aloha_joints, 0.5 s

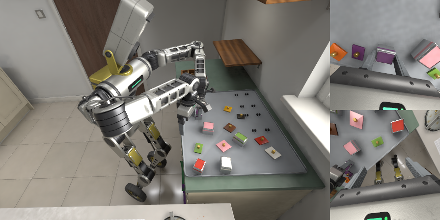R joints 118 22 -104 100 -65 83 -107, 402 -44 208, 0 0 -100, 0 -100 0, 110. L joints 91 54 -103 122 84 -80 103, 364 199 49, 0 0 -100, 58 -82 0, 49. Torso joints 411. Base. Camera 599 -512 753, -41 62 -67, 87 49 -8
[1.589, 0.948, -1.800, 2.126, 1.464, -1.388, 1.804, 0.45, 2.063, 0.378, -1.823, 1.747, -1.130, 1.443, -1.860, 1.00, 0.411, 0.000, 0.000, 0.000]

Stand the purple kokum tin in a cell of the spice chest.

[1.745, 1.027, -1.707, 2.170, 1.649, -1.534, 1.811, 0.36, 2.060, 0.378, -1.826, 1.750, -1.133, 1.439, -1.858, 1.00, 0.414, 0.000, 0.000, 0.000]
